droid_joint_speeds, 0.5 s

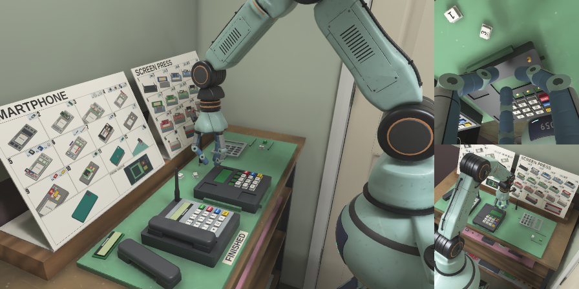R joints 11 27 104 8 48 137, 446 -68 82, -9 10 -99, -89 -45 4, 24, tips 0 -20 146, 17 10 147, -17 10 147. Torso joints 282. Base. Camera 159 755 526, 29 -86 -41, -95 -32 2

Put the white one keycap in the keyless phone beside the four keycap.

[-0.22, 0.21, -0.36, -0.25, -0.19, 0.26, 0.83, 0.000, 0.000, 0.000, 0.000, 0.000, 0.000, 0.000, 0.000, 0.000, 0.000, 0.000, 0.000, 0.000]
